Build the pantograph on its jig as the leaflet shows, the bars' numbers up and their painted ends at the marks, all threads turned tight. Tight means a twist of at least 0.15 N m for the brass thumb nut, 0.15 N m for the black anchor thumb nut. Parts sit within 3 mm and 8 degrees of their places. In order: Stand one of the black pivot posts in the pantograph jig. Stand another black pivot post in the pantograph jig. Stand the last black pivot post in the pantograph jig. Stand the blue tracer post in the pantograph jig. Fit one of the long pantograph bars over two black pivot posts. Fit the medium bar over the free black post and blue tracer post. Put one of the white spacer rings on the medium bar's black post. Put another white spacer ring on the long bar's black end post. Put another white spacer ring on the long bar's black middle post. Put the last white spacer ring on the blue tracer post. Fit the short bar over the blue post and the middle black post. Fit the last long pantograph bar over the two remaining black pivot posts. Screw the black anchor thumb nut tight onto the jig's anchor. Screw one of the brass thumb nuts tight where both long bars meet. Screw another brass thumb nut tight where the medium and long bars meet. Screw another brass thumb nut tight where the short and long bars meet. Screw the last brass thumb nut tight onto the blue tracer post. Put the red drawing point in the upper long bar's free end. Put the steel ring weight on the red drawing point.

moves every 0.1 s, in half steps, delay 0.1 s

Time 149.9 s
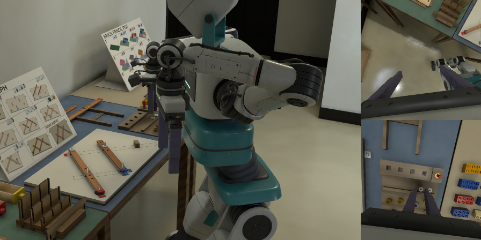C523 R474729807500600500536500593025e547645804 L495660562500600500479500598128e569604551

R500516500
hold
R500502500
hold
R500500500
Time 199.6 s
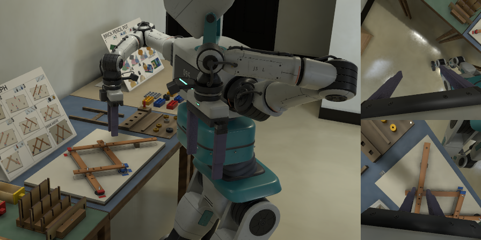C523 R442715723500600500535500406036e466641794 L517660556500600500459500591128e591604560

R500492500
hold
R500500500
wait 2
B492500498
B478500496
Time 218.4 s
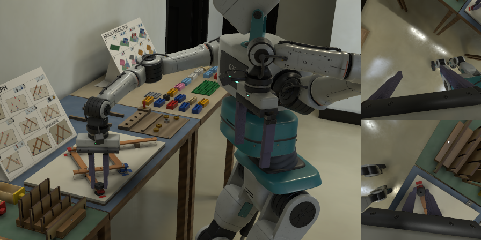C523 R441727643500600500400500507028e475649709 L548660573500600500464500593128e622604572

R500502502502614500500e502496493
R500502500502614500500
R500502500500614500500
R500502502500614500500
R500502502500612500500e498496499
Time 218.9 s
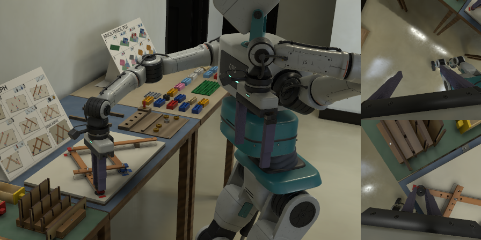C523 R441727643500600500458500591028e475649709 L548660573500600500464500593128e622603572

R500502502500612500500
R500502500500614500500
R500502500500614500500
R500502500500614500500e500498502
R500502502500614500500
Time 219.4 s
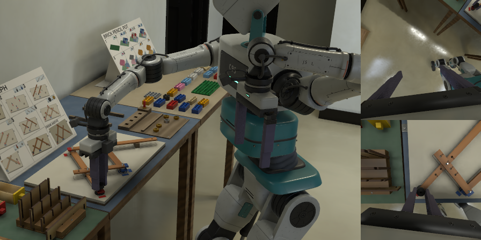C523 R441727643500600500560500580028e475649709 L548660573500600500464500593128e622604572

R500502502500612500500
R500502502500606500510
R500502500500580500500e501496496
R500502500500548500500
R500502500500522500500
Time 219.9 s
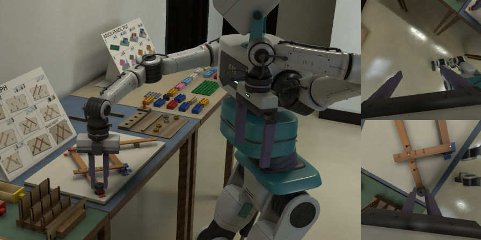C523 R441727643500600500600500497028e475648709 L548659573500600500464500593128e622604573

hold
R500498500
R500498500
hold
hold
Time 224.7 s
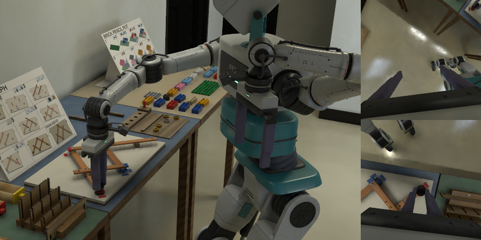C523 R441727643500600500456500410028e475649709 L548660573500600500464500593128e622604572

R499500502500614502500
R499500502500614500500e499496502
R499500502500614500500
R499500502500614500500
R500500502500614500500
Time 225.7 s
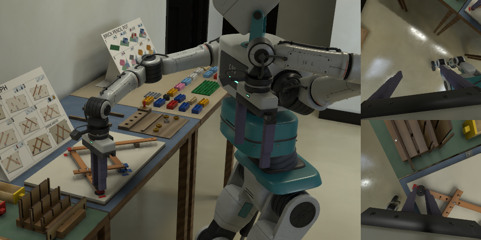C523 R440727643500600500448500585028e475649709 L548660573500600500464500593128e622604572

R500502502500614500500
R500502502500612500500
R500502502500612500500
R500502500500614500500e501498498
R500502500500614500500
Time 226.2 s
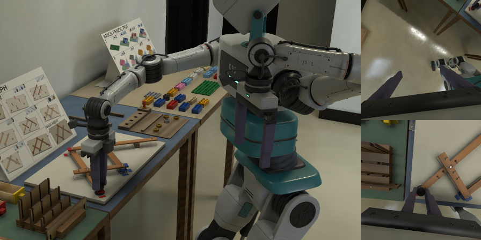C523 R440727643500600500550500587028e475649709 L548660573500600500464500593128e622604572

R500502500500614500500
R500502500500614500500
R500502500500608500510e499496504
R500502500500578500509
R500502500500546500500
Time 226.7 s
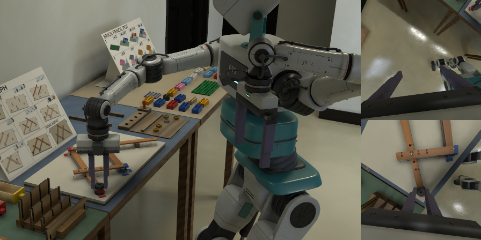C523 R441727643500600500600500502028e475648708 L548660573500600500464500593128e622604572

R500502500500522500500
R500500500
hold
hold
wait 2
R500500500500452500500
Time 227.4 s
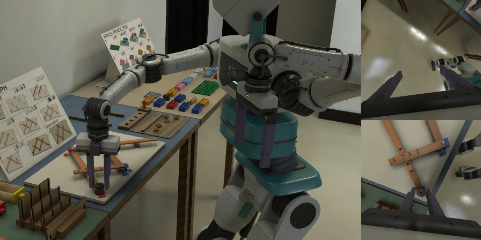C523 R440727643500600500599500488037e475648708 L548660573500600500464500593128e622604573

R500500500500404500500
R500500500500388500500
R500500500500388500500e500498500
R500500500500386500500
R500500500500386500500
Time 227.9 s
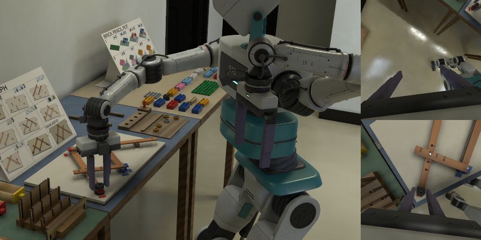C523 R440727643500600500579500561037e475649709 L548660573500600500464500593128e622604573

R500502502500388500500
R500500500500388500500e499496502
R500500500500386500500
R500498498500386500500
R500500500502388500500
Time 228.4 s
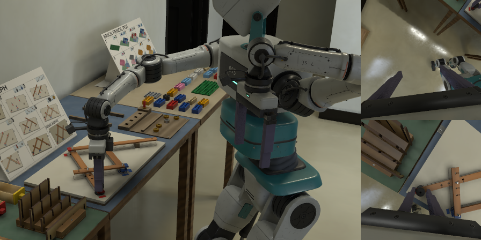C523 R440727643500600500484500599037e475649709 L548660573500600500464500593128e622605573

R502500500502388500500e503496497
R500500500500386500500
R498498500500386500500
R500500502500388500500
R502500500500388500500e500496498
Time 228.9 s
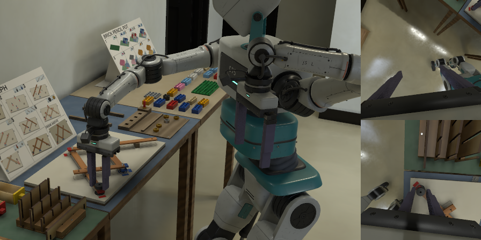C523 R440727643500600500406500534037e475649709 L548660573500600500464500593128e622604573

R500500500500386500500
R500500498500386500500
R500502500500388500500
R500500500500388500500e500496502
R498500500500386500500
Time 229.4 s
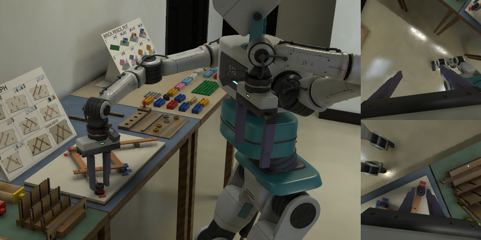C523 R441727643500600500425500434037e475650709 L548660573500600500464500593128e622604573

R498498500500386500500
R500500500500388500500
R500500500498388500500e497496505
R500500500498386500500
R498498500500392500463
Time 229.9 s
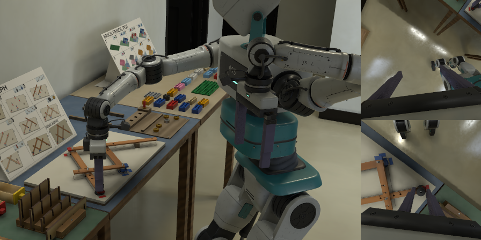C523 R441727643500600500522500402037e475649709 L548660573500600500464500593128e622604573

R500500500500422500500
R502500500500454500500
R500500500500478500500
hold
hold
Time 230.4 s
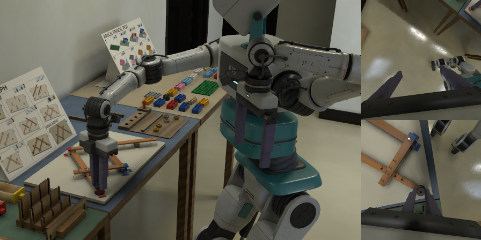C523 R441727643500600500575500434028e475650709 L548660573500600500464500593128e622604573

hold
hold
R500500500500548500500
R500500500500596500500e500494498
R500500500500612500500
R500500502500612500500
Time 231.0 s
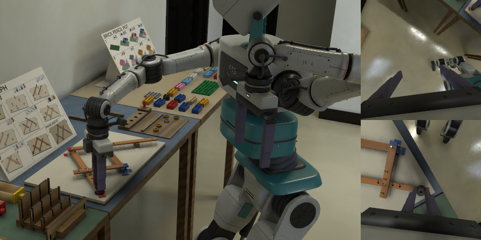C523 R441727643500600500539500408028e475649709 L548659573500600500464500593128e622604573

R499500502500614500500
R500500502500614500500e498498499
R500500500500614500500
R500500500500612500500
R500500500500612500500e500498500
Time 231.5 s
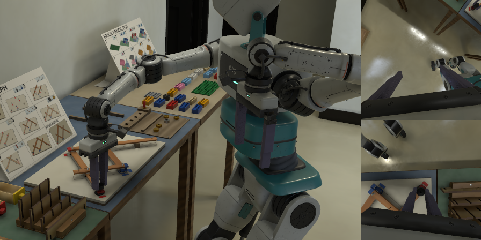C523 R441727643500600500438500422028e475649709 L548660573500600500464500593128e622604573

R500502502500614500500
R500502502500614500500
R500502502500614500500e499498496
R500502500500614500500
R500502500500612500500
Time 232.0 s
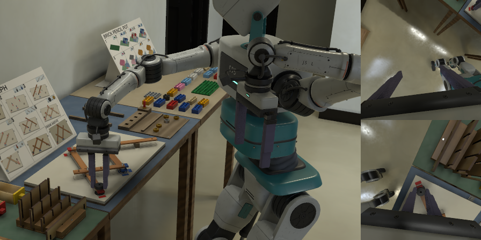C523 R441727643500600500402500517028e475649709 L548659573500600500464500593128e622604573

R500502502500612500500
R500502502500614500500e499496496
R500502502500614498500
R500502500500614498500
R500502500500614500500
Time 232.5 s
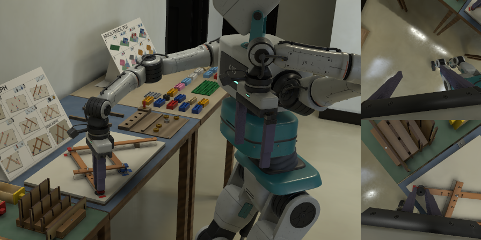C523 R441727643500600500468500595028e475649709 L548660573500600500464500593128e622604573

R500502500500612500500e500496498
R499502502500612500500
R499502502500614500500
R500502502500614500500
R500502500500614500500e500496502
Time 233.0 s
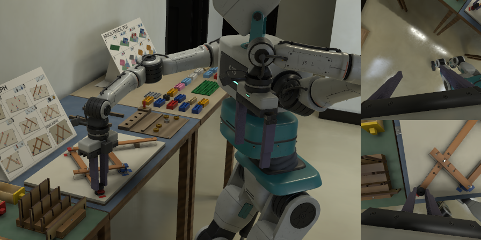C523 R441727643500600500568500574028e475649709 L548660573500600500464500593128e622604573

R500502500500614500500
R500502500500608500510
R500502502500578500500
R500502502500546500500
R500502502500522500500
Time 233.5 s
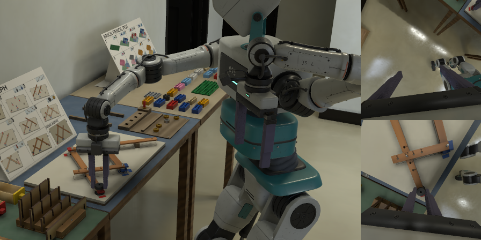C523 R441727643500600500600500493028e475649709 L548660573500600500464500593128e622605573

R500500500
R500498498
hold
hold
hold
R500500500500452500500e500494500
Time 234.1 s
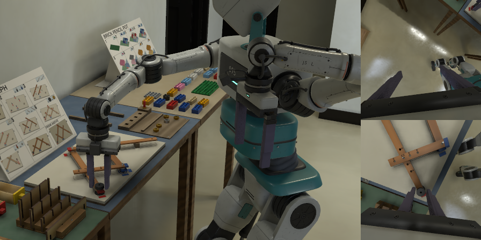C523 R440727643500600500599500487038e475649709 L548660573500600500464500593128e622605573

R500500500500402500500
R500500500500386500500
R500500500500386500500
R500500500500386500500e500498500
R500500500500384500500
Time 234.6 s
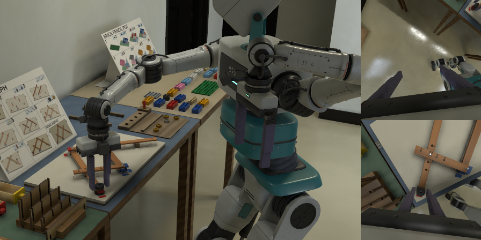C523 R440727643500600500579500562038e475649709 L548660573500600500464500593128e622605573

R500500500500384500500
R500500500500386500500
R500500500500386500500e500496498
R500500500502384500500
R500500500500384500500
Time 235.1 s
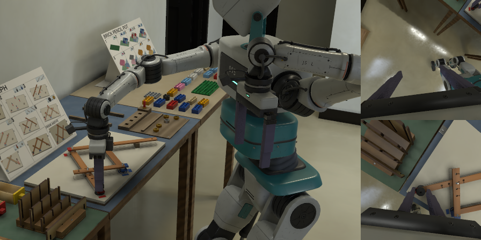C523 R440727643500600500482500598038e475649709 L548660573500600500464500593128e622605573

R500500500500386500500
R500500500500386500500e501496498
R502500500500386500500
R500500500500386502500
R498502500500384500500
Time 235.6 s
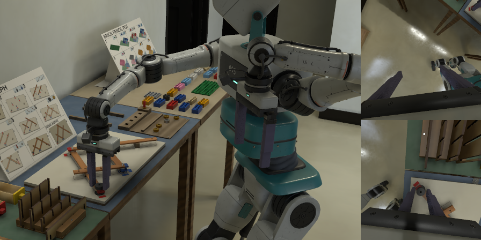C523 R441727643500600500405500530038e475649709 L548659573500600500464500593128e622604573

R498498500500384500500e500496498
R500498500500386500500
R500498500500386500500
R500502500500390500462
R500502500500420500500
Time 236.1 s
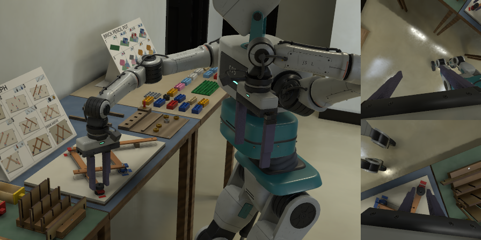C523 R440727643500600500429500429038e475649709 L548660573500600500464500593128e622604573

R500500500500454500500
R500498500500478500500
hold
hold
hold
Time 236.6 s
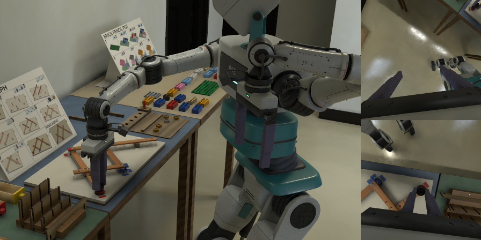C523 R440727643500600500465500406028e475650709 L548660573500600500464500593128e622604573

hold
R500500500500548500500e500492500
R500500500500594500500
R500500500500610502500
R500500500500610502500
R500500500500610500500e500496500
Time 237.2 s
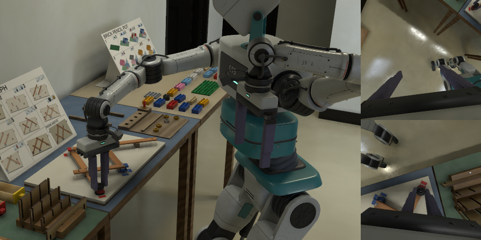C523 R440727643500600500421500439028e475649709 L548660573500600500464500593128e622604573

R500500500498612500500
R500500500500612500500
R500500500500612500500
R500500500500610500500e500496498
R498500500500610500500
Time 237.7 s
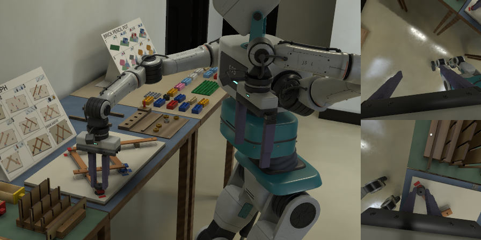C523 R441727643500600500408500539028e475649709 L548660573500600500464500593128e622604573

R498500500500612500500
R498500500500612500500
R498500500500610500500e500496498
R498500500500610500500
R498500500500612500500
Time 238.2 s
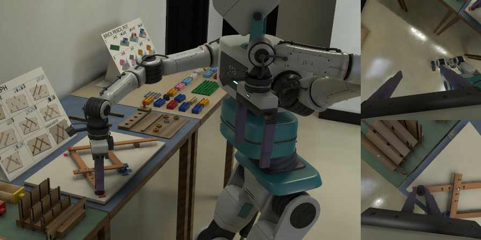C523 R441727643500600500487500599028e475649709 L548660573500600500464500593128e622604573

R498500500500612500500
R500500502500612500500e498496499
R502500500500612500500
R500500500500614500500
R500500500500606500500
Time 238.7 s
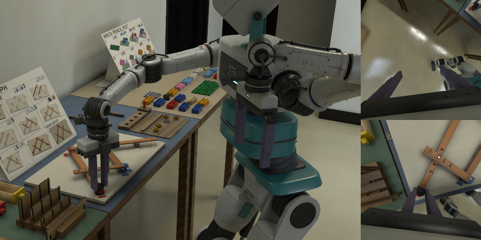C523 R440727643500600500579500561029e475649709 L548660573500600500464500593128e622604573

R500500500500566500500
hold
R500500500500506500500
hold
hold
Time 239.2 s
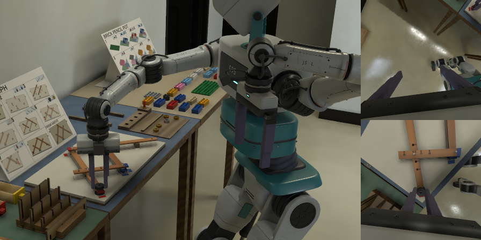C523 R440727643500600500599500515028e475649709 L548660573500600500464500593128e622604573

R500500500500502500514
hold
hold
hold
hold
hold
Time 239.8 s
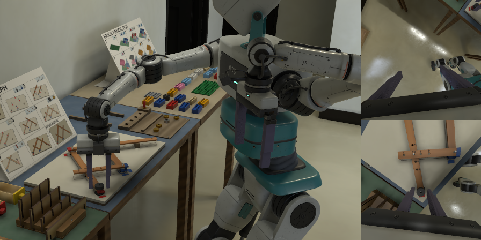C523 R440727643500600500599500515042e475649709 L548660573500600500464500593128e622604573

R500488500
R500470500500500500494e496474501
R502450508500496500500e490464517
R507440519500490500500
R513454544500476500500
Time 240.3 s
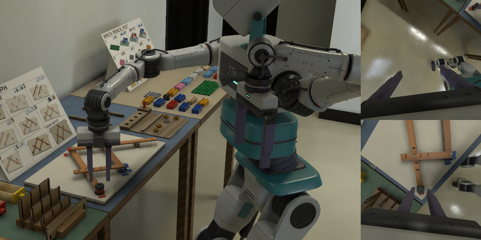C523 R441720644500600500599500517036e474645711 L548660573500600500464500593128e622604573

R520476571500462500500
R528492596501450498500
R534498613501442498500
R536500621501438498500e490488628
R537500625501436498500
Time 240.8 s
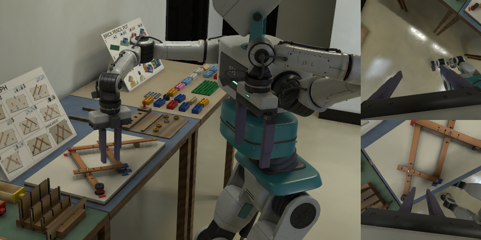C523 R448714668499600500583501556036e467640737 L548660573500600500464500593128e622605573

R539502624501434498500
R536502623501434498500
R536502623501436498500
R536502623501436498500e545498615
R537502625501434498500e558496611
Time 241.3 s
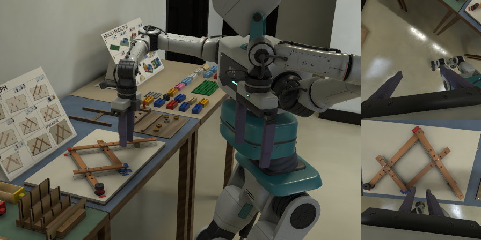C523 R458714701499600499536501593036e472639772 L548660573500600500464500593128e622605573

R537502625502434500500
R539502624504436499500
R536498623504436499500
R536502623501434498500
R535502623501434498500
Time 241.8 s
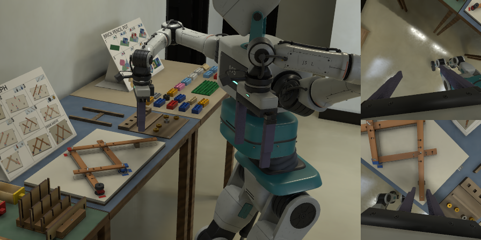C523 R468714735499600499476501597036e493640802 L548660573500600500464500593128e622604573

R535502623502436500500
R535502619502438500500
R533508607502446500500
R526516590504454499500e592510521
R517534562504468499500e558510510
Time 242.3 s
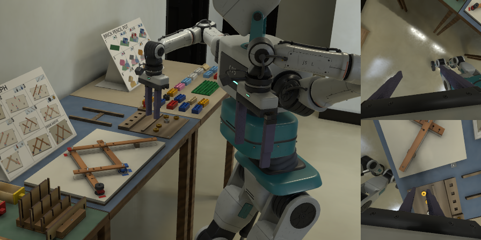C523 R477716766500600499428500569036e527643820 L548660573500600500464500593128e622604573

R509548537502482500500
R504542517502490500500
R501526506
R500512500
hold
